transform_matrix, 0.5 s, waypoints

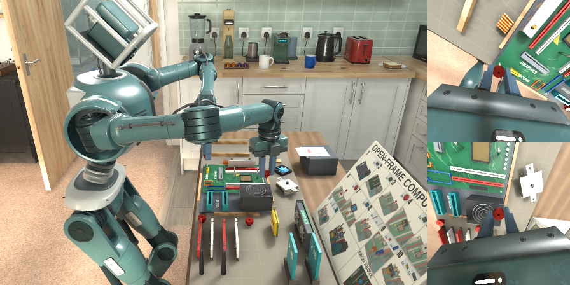R 527 -103 125, 1 1 -100, 93 36 1, 23. L 326 107 76, -1 0 -100, 36 -93 0, 24. Base. Camera 376 -1080 683, -2 91 -42, 100 2 0
right matrix: -0.364 0.931 0.008 0.527 0.931 0.364 0.009 -0.103 0.006 0.011 -1.000 0.125; gripper: 0.023
left matrix: 0.931 0.364 -0.008 0.326 0.364 -0.932 0.001 0.107 -0.007 -0.004 -1.000 0.076; gripper: 0.024
base: 0.000 0.000 0.000

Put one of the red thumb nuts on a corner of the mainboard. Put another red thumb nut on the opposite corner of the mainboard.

right matrix: -0.294 0.956 0.008 0.532 0.956 0.294 0.013 -0.074 0.010 0.012 -1.000 0.097; gripper: 0.000
left matrix: 0.929 0.370 -0.012 0.326 0.370 -0.929 -0.001 0.107 -0.011 -0.004 -1.000 0.069; gripper: 0.000
